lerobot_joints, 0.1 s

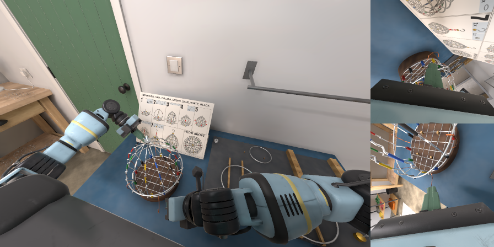R joints 95 14 -99 127 -132 58 -87, 281 114 119, 8 61 -79, 50 -71 -49, 0. L joints 58 50 -25 76 99 -95 40, 506 356 117, -3 -70 -72, 51 -63 59, 0. Torso joints 455. Base. Head 18 40. Camera 165 26 580, 73 24 -64, 31 -95 0
{"right_j1.pos": 95.2, "right_j2.pos": 14.0, "right_j3.pos": -99.3, "right_j4.pos": 126.8, "right_j5.pos": -132.4, "right_j6.pos": 57.6, "right_j7.pos": -87.3, "right_grip.pos": 0, "left_j1.pos": 58.3, "left_j2.pos": 50.2, "left_j3.pos": -25.2, "left_j4.pos": 75.9, "left_j5.pos": 99.5, "left_j6.pos": -95.2, "left_j7.pos": 40.4, "left_grip.pos": 0, "t1.pos": 455.0, "forward.pos": 0.0, "left.pos": 0.0, "turn_left.pos": 0.0, "pan.pos": 18.1, "tilt.pos": 40.1}

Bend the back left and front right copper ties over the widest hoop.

{"right_j1.pos": 93.2, "right_j2.pos": 10.5, "right_j3.pos": -102.0, "right_j4.pos": 129.5, "right_j5.pos": -141.3, "right_j6.pos": 59.6, "right_j7.pos": -87.3, "right_grip.pos": 0, "left_j1.pos": 62.8, "left_j2.pos": 45.1, "left_j3.pos": -26.6, "left_j4.pos": 67.8, "left_j5.pos": 98.6, "left_j6.pos": -95.0, "left_j7.pos": 45.1, "left_grip.pos": 0, "t1.pos": 455.0, "forward.pos": 0.0, "left.pos": 0.1, "turn_left.pos": 0.0, "pan.pos": 18.1, "tilt.pos": 40.1}
